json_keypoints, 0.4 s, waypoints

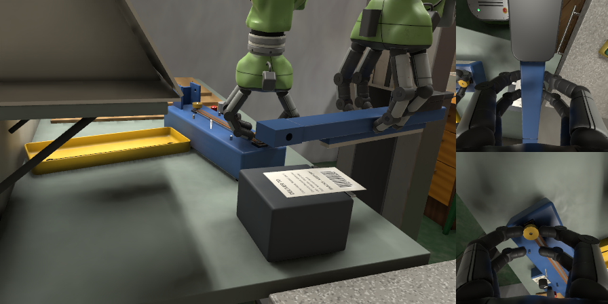R 517 188 73, -5 -7 -100, 87 -49 0, 20, tips 19 -19 131, 18 18 131, -18 18 130, -18 -17 130. L 483 396 160, 0 0 -100, 1 100 0, 29, tips 18 22 146, 18 -23 146, -18 -23 146, -18 22 146. Base. Camera 926 731 292, -50 -79 -35, -85 52 5
{"right": {"points": [522.7, 196.8, 192.3, 499.6, 197.8, 72.8, 534.8, 177.8, 72.7], "thumb": [18.9, -18.7, 131.1], "index": [18.4, 17.7, 131.0], "middle": [-18.4, 18.0, 130.4], "ring": [-18.4, -17.4, 130.4]}, "left": {"points": [482.6, 396.2, 279.8, 482.9, 420.4, 159.8, 482.6, 371.5, 159.9], "thumb": [18.2, 22.3, 145.8], "index": [18.4, -22.5, 145.6], "middle": [-18.4, -22.6, 145.6], "ring": [-18.4, 22.2, 145.8]}, "base": [0.0, 0.0, 0.000]}

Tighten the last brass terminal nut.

{"right": {"points": [522.8, 196.8, 192.2, 508.6, 190.8, 72.6, 529.8, 182.2, 72.7], "thumb": [18.8, -14.7, 127.8], "index": [18.4, 8.2, 126.2], "middle": [-18.4, 10.1, 126.4], "ring": [-18.4, -9.4, 126.4]}, "left": {"points": [482.5, 395.7, 281.2, 482.8, 412.7, 161.2, 482.5, 378.4, 161.2], "thumb": [18.1, -10.8, 128.8], "index": [19.4, 23.4, 117.6], "middle": [-17.4, 23.5, 117.6], "ring": [-17.4, -23.6, 116.9]}, "base": [0.1, 0.0, 0.000]}
